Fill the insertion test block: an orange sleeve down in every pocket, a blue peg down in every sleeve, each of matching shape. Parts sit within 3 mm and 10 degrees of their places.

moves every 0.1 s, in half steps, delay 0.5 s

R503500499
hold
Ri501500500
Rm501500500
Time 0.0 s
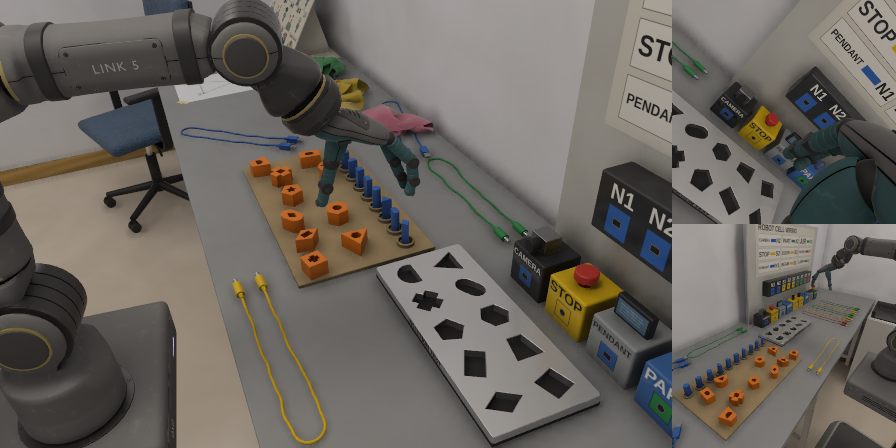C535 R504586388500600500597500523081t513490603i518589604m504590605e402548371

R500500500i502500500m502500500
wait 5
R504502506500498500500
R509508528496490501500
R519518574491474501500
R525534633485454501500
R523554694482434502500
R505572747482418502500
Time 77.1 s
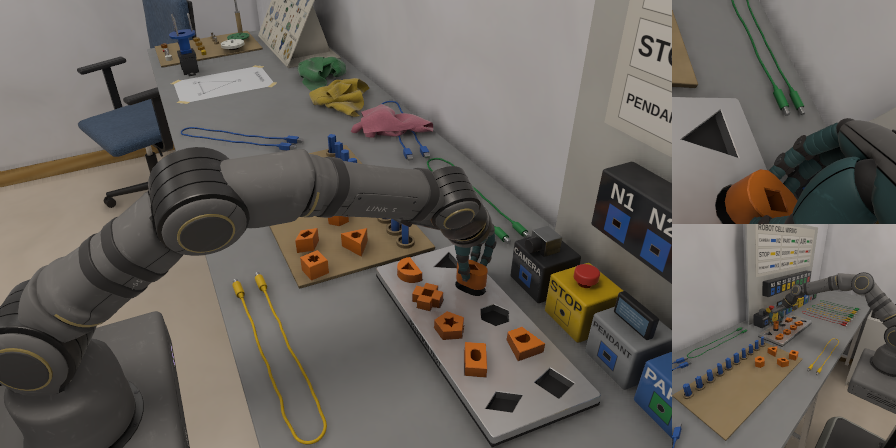C535 R545646424499600500564500577025t513520604i521557605m505557605e462576370

R500514500
R500516500
R501514498
R501512498
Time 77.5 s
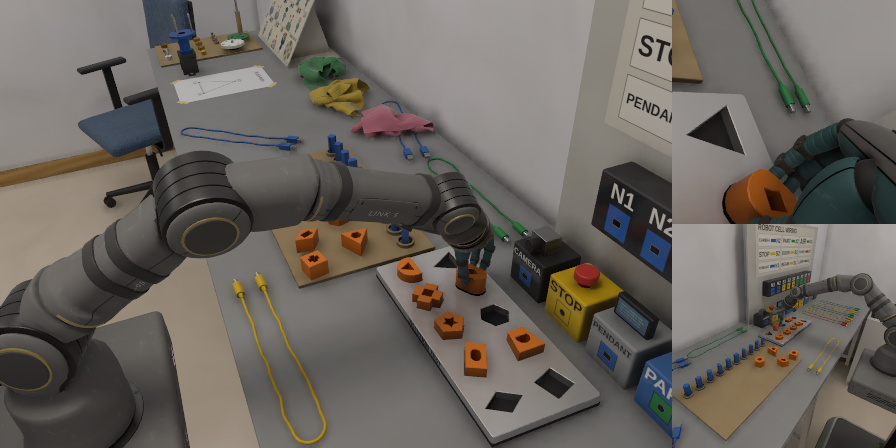C535 R545648424499600500564501577025t513520604i521557605m505557605e463577371

hold
hold
hold
R500500500t500511498i499494499m500495499
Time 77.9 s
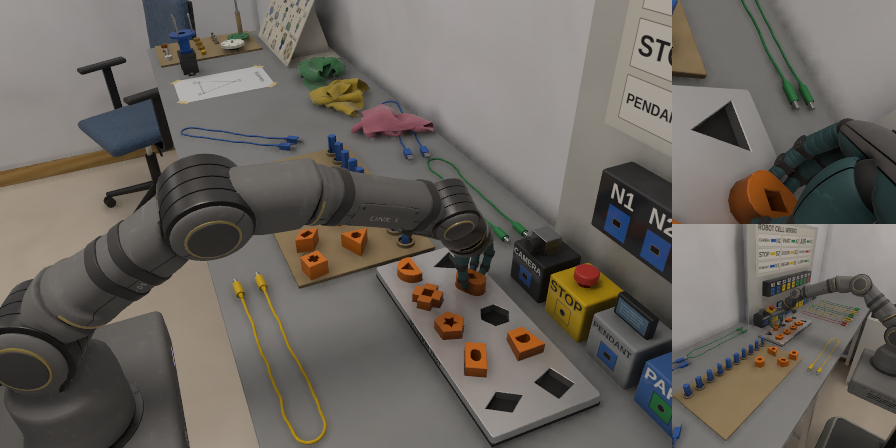C535 R545651424499600500564501577025t513520604i521557605m505557605e464578370

R500498500t500499500i500499500m500499500
Ri500501500m500501500
R500494500t500499500i500502500m500502500
R501476498t500499500i500503500m500502500
R497456501500498500500t500498500i500503500m500503500
R484434515t500493500i500508500m500508500
R465424536500494500500t500491500i500510500m500510500
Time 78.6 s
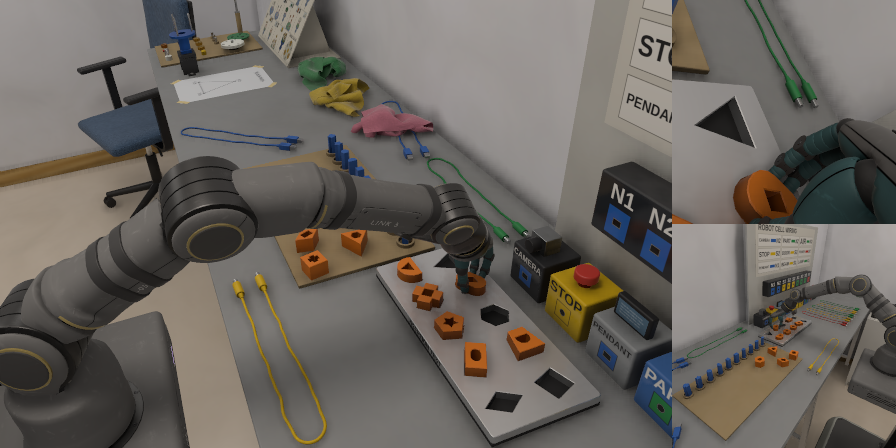C535 R545652424499600500564501577027t512518605i521558606m505558606e464578371

R437440567500490500500t500493500
R413468594500486500500i499504500
R399492609500486500500
R392500615500484500500
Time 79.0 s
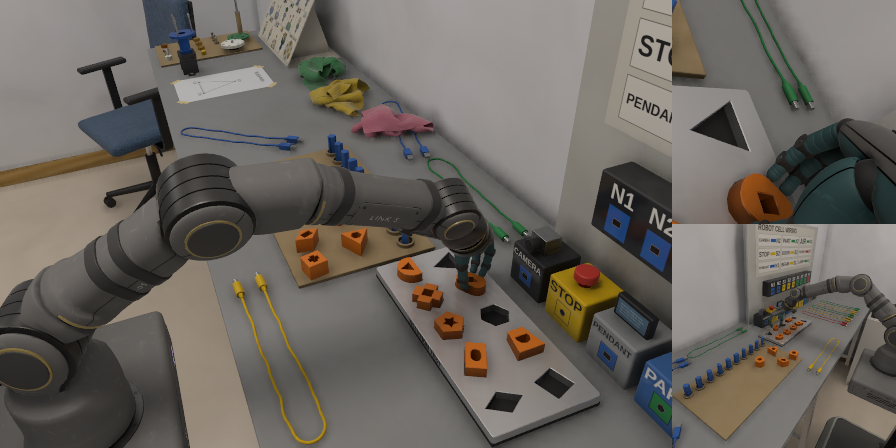C535 R544647424499600500564501577032t512516605i521561606m505561606e462576371

R388502617500484500500
R388504617500484500500
R388504617500484500500
R388504617500484500500
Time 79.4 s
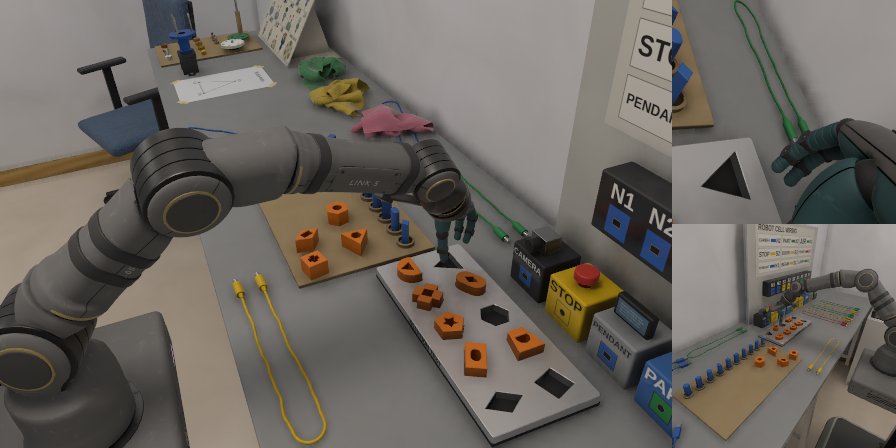C535 R534639435500600500559500581049t512509605i520570606m505570606e456569375

R391502616500484500500
R395502612500484500500
R410502595502486501500
R430502573502488501500
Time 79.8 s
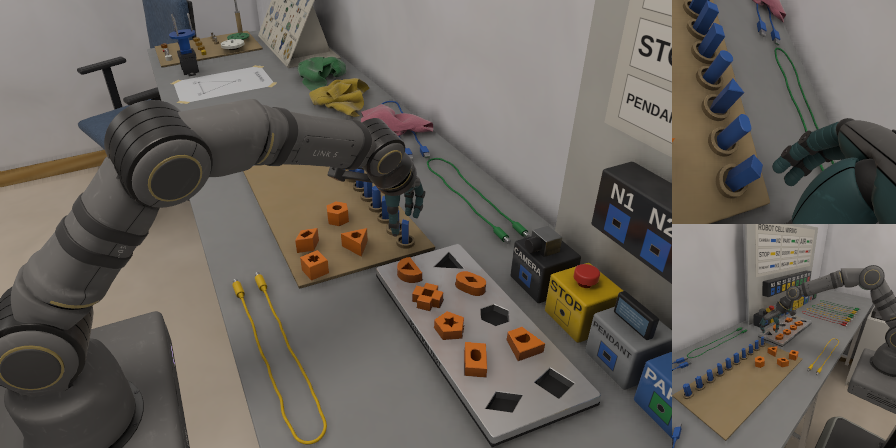C535 R516639455500600500552500585049t512508605i520570606m505570606e450565383

R457500544
hold
hold
R500500500500500500500
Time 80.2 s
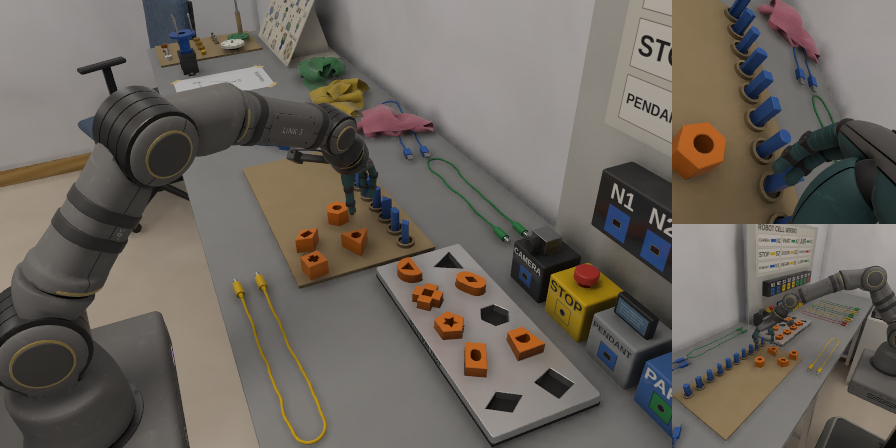C535 R498640474500600499544501590049t512508605i520570606m505570606e445566392

hold
hold
R501498498
R501512498
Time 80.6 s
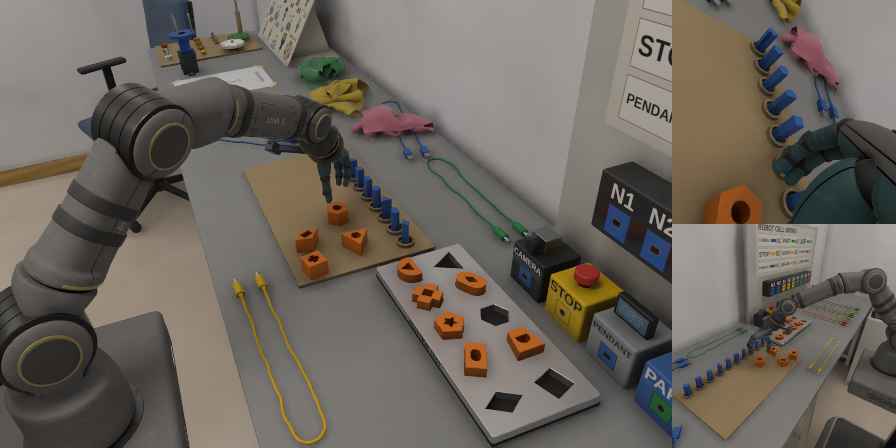C535 R491640482500600500540500592049t512508605i520570606m505570606e443566394

R504536497
R504556497500502500500
R502562496
R501550498
R501530498
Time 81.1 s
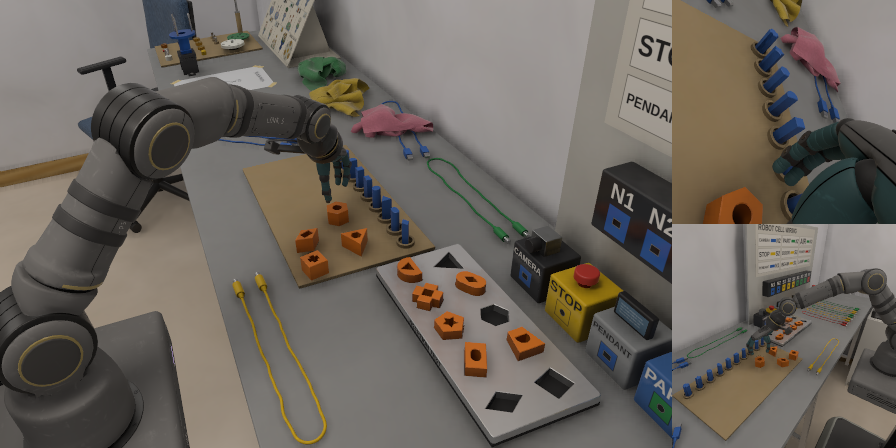C535 R491640482500600500540501592049t512508605i520570606m505570606e443567395

R501512498
hold
hold
hold
